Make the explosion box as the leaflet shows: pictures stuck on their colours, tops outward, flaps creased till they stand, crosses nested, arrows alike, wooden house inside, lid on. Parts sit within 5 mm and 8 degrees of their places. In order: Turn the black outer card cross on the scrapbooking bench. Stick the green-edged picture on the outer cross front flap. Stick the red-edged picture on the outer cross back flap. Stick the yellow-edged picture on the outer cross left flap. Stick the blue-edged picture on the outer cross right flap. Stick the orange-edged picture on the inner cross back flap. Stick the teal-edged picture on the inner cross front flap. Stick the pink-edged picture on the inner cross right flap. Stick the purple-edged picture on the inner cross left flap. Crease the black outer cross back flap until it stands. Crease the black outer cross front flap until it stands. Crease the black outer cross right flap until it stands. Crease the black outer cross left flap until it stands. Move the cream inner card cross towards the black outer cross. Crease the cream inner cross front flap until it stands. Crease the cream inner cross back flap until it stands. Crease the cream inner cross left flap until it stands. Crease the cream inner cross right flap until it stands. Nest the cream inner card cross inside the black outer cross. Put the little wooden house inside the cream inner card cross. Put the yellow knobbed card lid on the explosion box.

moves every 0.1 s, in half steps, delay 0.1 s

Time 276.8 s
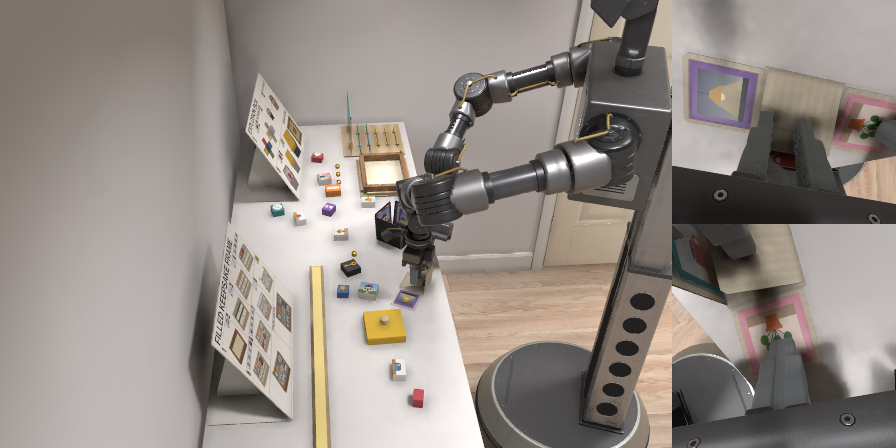C537 R558833636479590461412500547000e597738710 L550829613500600500542500591019e551726563

hold
hold
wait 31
L498498501
L494488502
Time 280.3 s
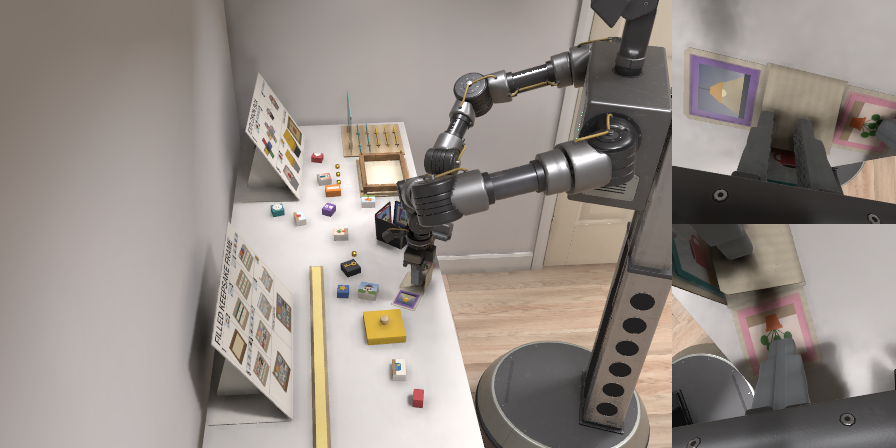C537 R558833636479590461412500547000e597738710 L550828613500600500541500591019e551726562

L489474506
L482460508e493464504
L478454510499500498500
R501510502 L484462508497500491500
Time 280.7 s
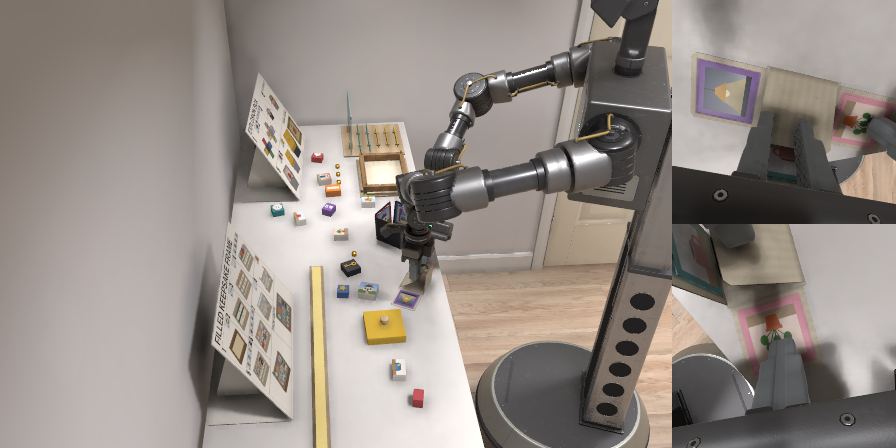C537 R558833636479590461412500547000e597738710 L548823614500600500541500591019e551722563

L495474504492500482500
L500480500490500478500
L502484499491500480500
L500492500494500487500
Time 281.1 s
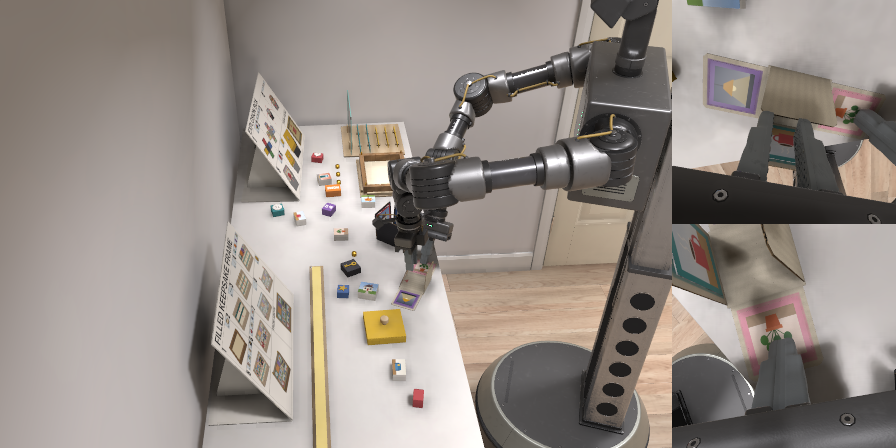C537 R558833636479590461412500547000e597738711 L546817615510599496541500591019e550717567

L498502501
L496508499
L492512503
L484508508
